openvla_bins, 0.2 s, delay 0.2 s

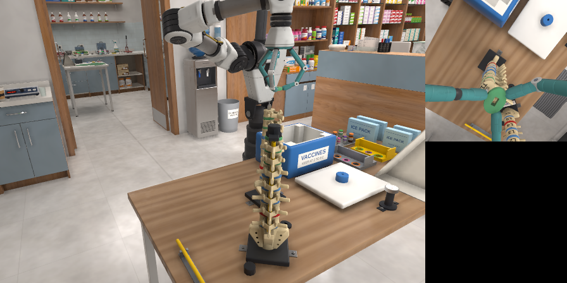R 199 -138 894, 3 93 36, 56 28 -78, 28, tips 0 -20 167, 18 10 167, -18 11 167. Base. Camera 566, -3 -93 -36

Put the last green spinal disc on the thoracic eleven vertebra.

128 128 128 129 130 127 20 128 128 128 128 128 128 128 128 128 128 128 128
